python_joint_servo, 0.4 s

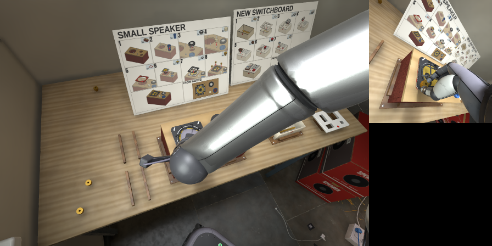R joints 141 18 18 125 88 58 -32, 427 -203 145, 0 0 -100, 39 -92 0, 5, tips 13 27 104, 13 51 105, 5 38 53, -8 36 47. Torso joints 817. Base. Camera 346 -8 630, 23 -47 -85, -82 -57 9
arm.servo_j([2.465, 0.306, 0.307, 2.184, 1.539, 1.014, -0.556])
arm.gripper.move(0.005)
arm.move_thumb(0.013, 0.027, 0.104)
arm.move_index(0.013, 0.051, 0.105)
arm.move_middle(0.005, 0.038, 0.053)
arm.move_ring(-0.008, 0.036, 0.047)
torso.move(0.817)
base.move(0.000, 0.000, 0.000)

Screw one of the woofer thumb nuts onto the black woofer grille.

arm.servo_j([2.332, 0.269, 0.381, 1.899, 2.013, 1.262, -0.354])
arm.gripper.move(0.000)
arm.move_thumb(0.018, 0.043, 0.098)
arm.move_index(0.015, 0.039, 0.101)
